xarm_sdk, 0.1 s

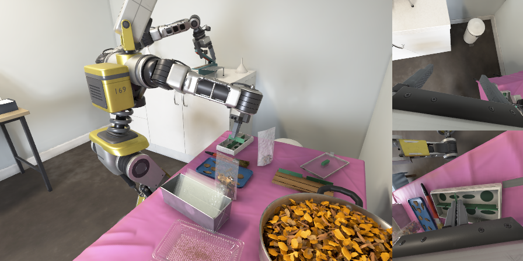R 336 -325 43, -44 2 -90, 90 7 -44, 2. L 587 53 348, 40 -8 -91, -21 -98 0, 110. Base. Camera -465 -864 520, 65 64 -42, 69 -72 -4
right.set_servo_cartesian([335.9, -324.6, 43.3, -154.2, -2.6, 93.2])
right.set_gripper_position(12)
left.set_servo_cartesian([586.6, 53.3, 348.1, -179.8, -23.8, -11.9])
left.set_gripper_position(850)
base.move(0.0, 0.0, 0.0)

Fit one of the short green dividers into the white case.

right.set_servo_cartesian([336.1, -324.0, 38.7, -154.2, -0.3, 93.2])
right.set_gripper_position(0)
left.set_servo_cartesian([586.5, 53.3, 348.1, -179.8, -23.8, -11.9])
base.move(-0.2, 0.0, 0.0)
